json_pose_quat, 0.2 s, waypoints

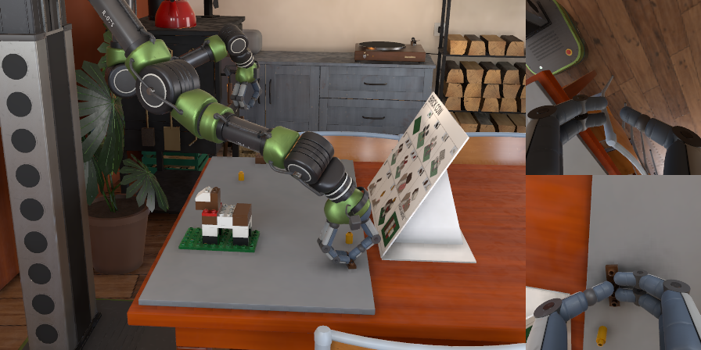R 678 -463 19, 7 2 -100, -97 -24 -7, 1, tips 0 -9 128, 12 10 130, -12 9 130. L 389 397 120, 0 0 -100, 51 86 0, 16, tips 0 17 129, 12 -16 131, -12 -16 131. Base. Camera 603 -1667 610, -8 94 -33, 100 8 0
{"right": {"position": [0.678, -0.463, 0.019], "rotation": [0.028, -0.786, 0.617, -0.022], "gripper": 0.001, "thumb": [0.000, -0.009, 0.128], "index": [0.012, 0.010, 0.130], "middle": [-0.012, 0.009, 0.130]}, "left": {"position": [0.389, 0.397, 0.120], "rotation": [0.000, -0.262, -0.965, 0.002], "gripper": 0.016, "thumb": [0.000, 0.017, 0.129], "index": [0.012, -0.016, 0.131], "middle": [-0.012, -0.016, 0.131]}, "base": [0.000, 0.000, 0.000]}

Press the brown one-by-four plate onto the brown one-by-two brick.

{"right": {"gripper": 0.000, "thumb": [0.000, -0.005, 0.127], "index": [0.012, 0.007, 0.129], "middle": [-0.012, 0.005, 0.129]}, "left": {"thumb": [0.000, 0.017, 0.130], "index": [0.012, -0.015, 0.131], "middle": [-0.012, -0.015, 0.131]}}
